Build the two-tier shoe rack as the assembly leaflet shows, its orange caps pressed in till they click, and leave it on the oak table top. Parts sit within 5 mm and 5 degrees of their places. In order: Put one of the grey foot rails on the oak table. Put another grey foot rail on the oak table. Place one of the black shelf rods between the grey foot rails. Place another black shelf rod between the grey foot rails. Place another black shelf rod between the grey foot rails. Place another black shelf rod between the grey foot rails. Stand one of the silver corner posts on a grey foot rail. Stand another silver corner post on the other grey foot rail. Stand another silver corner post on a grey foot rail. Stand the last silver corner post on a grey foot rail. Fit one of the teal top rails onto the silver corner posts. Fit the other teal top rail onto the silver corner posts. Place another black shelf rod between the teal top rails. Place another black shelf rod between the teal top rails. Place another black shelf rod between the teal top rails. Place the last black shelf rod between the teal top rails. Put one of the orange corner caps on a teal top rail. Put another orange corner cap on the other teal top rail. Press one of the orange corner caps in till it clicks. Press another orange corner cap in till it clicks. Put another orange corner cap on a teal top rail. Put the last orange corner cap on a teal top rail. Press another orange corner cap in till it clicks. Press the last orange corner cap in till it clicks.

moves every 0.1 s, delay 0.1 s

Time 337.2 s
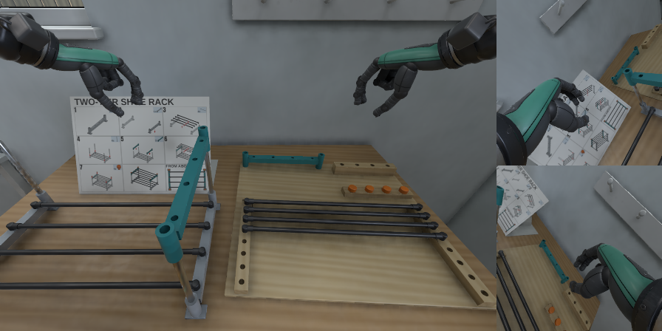C536 R566540357488597523452474584030t515524625i524569626m506569625r490541565l479539560e616544263 L436539359514596523450527418030t515476625i524431626m506431626r490460566l479461559e386548267 E500527

R486519518500506500500
R478528526500509500500
R475532530501511500500
R474535532501512500500
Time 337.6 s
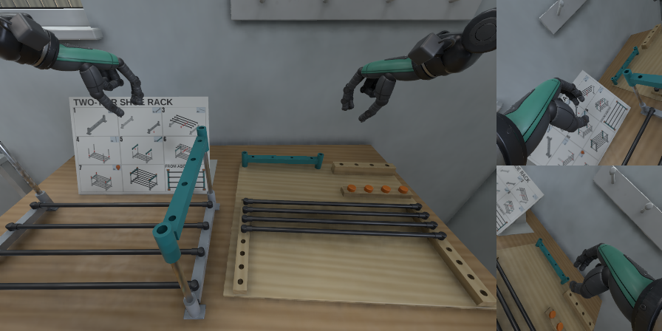C536 R561547364489597523459474587030t515524625i524569626m506569625r490541565l479539560e612546267 L436539359514596523450527418030t515476625i524431626m506431626r490460566l479461559e386548267 E500527

R475535532501512500500
R475535532501512500500
R474535532501512500500
R474536532501512500500
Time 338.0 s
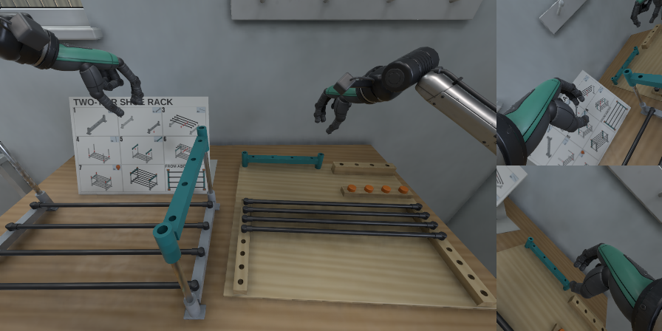C536 R550564379494597525476474593030t515524625i524569626m506569625r490541565l479539560e600553278 L436539359514596523450527418030t515476625i524431626m506431626r490460566l479461559e386548267 E500527

R474536532501513500500
R474536533501513500500
R474535533501512500500e459504519
R475536531501511500500
